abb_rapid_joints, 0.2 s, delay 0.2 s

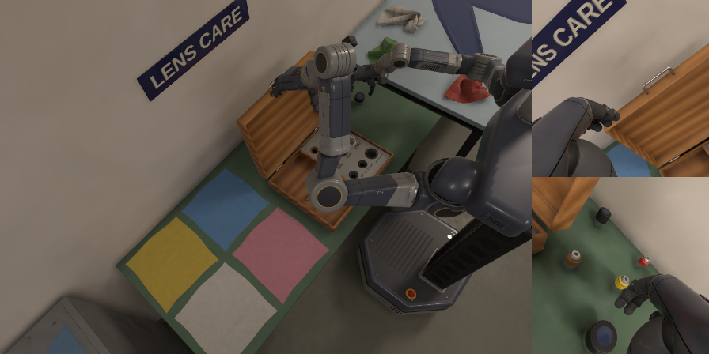R joints 54 58 -80 89 47 -62 17, 567 -215 75, -1 0 -100, 96 26 -1, 63, tips 14 8 124, 24 86 125, 6 86 125, -10 40 66, -21 39 60. L joints 38 103 -36 78 66 -116 29, 519 243 486, 0 0 -100, -100 0 0, 96, tips 15 12 123, 21 -106 124, 4 -106 125, -13 -107 122, -28 -104 102. Torso joints 576. Base. Camera 104 732 1224, 39 -29 -87, -75 -66 -11
T_ROB_R: MoveAbsJ [53.7,57.6,-80.3,89.1,47.3,-62.2,17.0], vmax, fine, tool0;
T_ROB_R: g_MoveTo 62.6;
T_ROB_R: Set_thumb [14.5,8.1,124.4];
T_ROB_R: Set_index [23.6,85.7,125.1];
T_ROB_R: Set_middle [5.9,85.6,125.5];
T_ROB_R: Set_ring [-9.5,39.7,65.5];
T_ROB_R: Set_little [-21.3,39.2,59.7];
T_ROB_L: MoveAbsJ [38.5,103.3,-35.7,77.9,65.6,-115.6,28.8], vmax, fine, tool0;
T_ROB_L: g_MoveTo 96.0;
T_ROB_L: Set_thumb [15.1,12.0,123.1];
T_ROB_L: Set_index [21.1,-105.7,124.2];
T_ROB_L: Set_middle [4.0,-106.2,125.3];
T_ROB_L: Set_ring [-12.5,-106.9,121.5];
T_ROB_L: Set_little [-28.1,-104.4,102.2];
Set_torso [576.2];
Set_base [0.0,0.0,0.0];

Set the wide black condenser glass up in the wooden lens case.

T_ROB_R: MoveAbsJ [54.1,53.9,-82.3,86.4,44.2,-58.3,15.7], vmax, fine, tool0;
T_ROB_R: g_MoveTo 62.7;
T_ROB_R: Set_thumb [14.5,8.0,124.4];
T_ROB_R: Set_index [23.6,85.9,125.1];
T_ROB_R: Set_middle [5.9,85.1,124.7];
T_ROB_R: Set_ring [-9.6,39.7,65.7];
T_ROB_R: Set_little [-21.3,39.5,59.0];
